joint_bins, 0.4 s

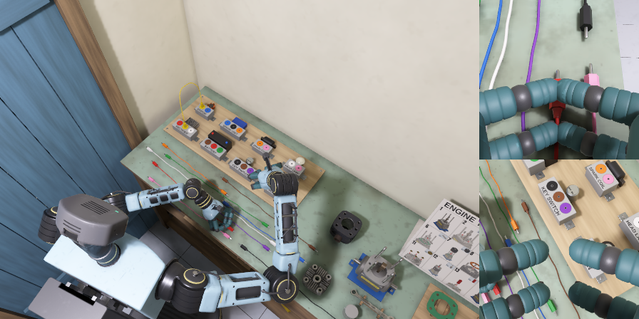R joints 48 55 -18 104 84 -89 74, 541 -263 283, 44 47 -77, 73 -68 0, 12, tips 19 -14 109, 19 14 109, -19 15 109, -19 -15 109. L joints 37 3 -58 79 69 -65 37, 398 -178 21, -16 -73 -67, -98 21 0, 0, tips 19 4 110, 19 -6 111, -19 -7 111, -19 5 110. Torso joints 698. Base. Camera -53 -482 1408, 47 24 -85, 42 -91 -3

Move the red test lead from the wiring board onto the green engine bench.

128 128 128 128 128 128 128 27 128 128 128 128 128 128 128 128 128 128 128 128 128 123 127 122 127 130 127 0 128 128 128 128 128 128 128 128 128 128 128 128 128 128 128 128
